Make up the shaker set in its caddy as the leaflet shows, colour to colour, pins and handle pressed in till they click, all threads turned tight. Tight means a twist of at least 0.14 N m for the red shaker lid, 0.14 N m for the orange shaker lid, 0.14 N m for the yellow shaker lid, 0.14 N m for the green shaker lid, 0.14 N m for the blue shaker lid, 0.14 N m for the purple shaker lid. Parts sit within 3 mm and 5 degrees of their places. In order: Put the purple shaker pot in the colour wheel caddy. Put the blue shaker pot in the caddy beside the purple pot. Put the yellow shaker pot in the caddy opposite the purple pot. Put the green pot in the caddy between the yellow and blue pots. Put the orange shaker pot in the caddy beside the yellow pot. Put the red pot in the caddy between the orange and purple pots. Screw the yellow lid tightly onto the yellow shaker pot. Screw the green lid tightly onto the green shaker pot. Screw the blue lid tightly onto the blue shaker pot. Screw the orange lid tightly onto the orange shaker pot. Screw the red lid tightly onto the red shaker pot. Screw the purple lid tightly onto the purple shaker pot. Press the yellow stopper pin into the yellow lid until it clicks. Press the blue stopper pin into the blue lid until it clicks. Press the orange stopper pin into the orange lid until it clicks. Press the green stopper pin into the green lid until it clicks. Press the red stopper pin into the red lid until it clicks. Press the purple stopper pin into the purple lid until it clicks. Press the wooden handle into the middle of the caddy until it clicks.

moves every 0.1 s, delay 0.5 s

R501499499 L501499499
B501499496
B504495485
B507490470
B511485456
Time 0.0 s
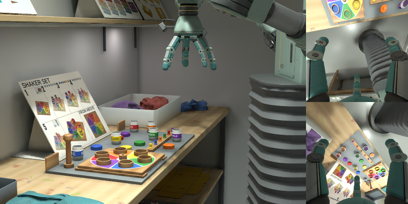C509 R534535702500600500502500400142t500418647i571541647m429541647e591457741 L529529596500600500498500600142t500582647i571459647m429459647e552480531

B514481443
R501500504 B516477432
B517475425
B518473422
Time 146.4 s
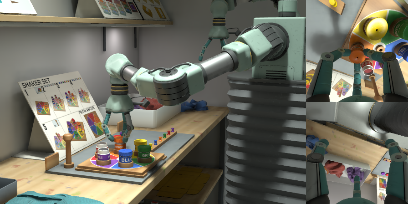C509 R577535773500600500451500413142t500418647i571541647m429541647e645457778 L474592622500600500560500420035t500526645i521487645m477488645e516541565

L501504499500570500500
L501504499500570500500
L500504500500570500500
L501504500500571500500
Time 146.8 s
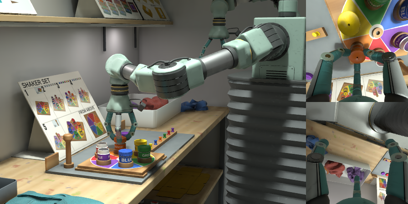C509 R577535773500600500450500413142t500418647i571541647m429541647e645457778 L474592622500600500485500401035t500526645i521487645m478488645e515536564

L501504500500571500500
L501504500500571500500
L501504500500571500500
L501504500500571500500
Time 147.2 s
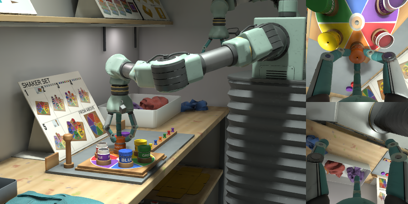C509 R577535773500600500451500413142t500418647i571541647m429541647e645457778 L474592622500600500417500444035t500526645i521487645m478488645e514532563

L501504500500571500500
L501504500499571500500
L501504501499571500500
L502504501500571500500
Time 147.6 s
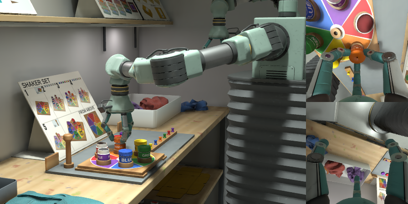C509 R577535773500600500451500413142t500418647i571541647m429541647e645457778 L474593622500600500403500523035t500526645i521487645m478488645e513528563

L502504500500571500500
L502504500500571500500
L502504500500571500500
L502504500500570499500
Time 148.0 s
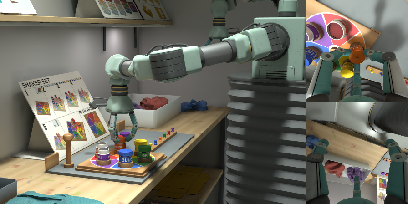C509 R577535773500600500451500413142t500418647i571541647m429541647e645457778 L474593622500600500451500587035t500525645i521487645m478488645e512525563

L502504500500570499500i472520481m531519480
L502504500500571500500
L502504500500569500500
L502504500500560500500
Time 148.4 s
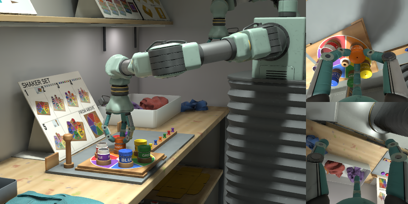C509 R577535773500600500451500413142t500418647i571541647m429541647e645457778 L474593622499600500531500595035t500525645i521487645m478488645e512522563

L502504500500546500500
L502503500500528500500
hold
hold
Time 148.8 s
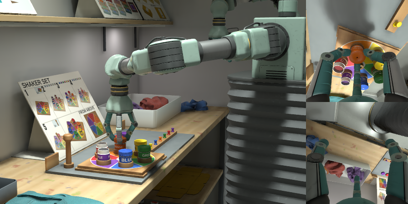C509 R577535773500600500451500413142t500418647i571541647m429541647e645457778 L474593622500600500591500542035t500525645i521487645m478488645e511520564

hold
hold
L502501499t500487494i485511492m517510492
L501499499t500501500i499500500m501500500
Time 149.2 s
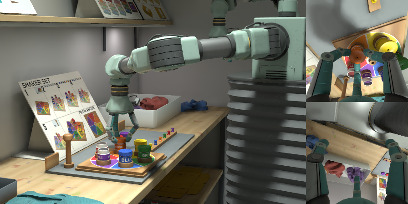C509 R577535773500600500451500413142t500418647i571541647m429541647e645457778 L474593622500600500599500484035t500526645i521488645m478488645e511518564

L501498499t500501500i501499500m499499500
L501499500500499500500t500502500i502499500m498499500
L501499500500497500500t500502500i502499500m498499500
L501499500500495500500
L501498500500486500500
L502497499500475500500t500501500i502499500m499499500
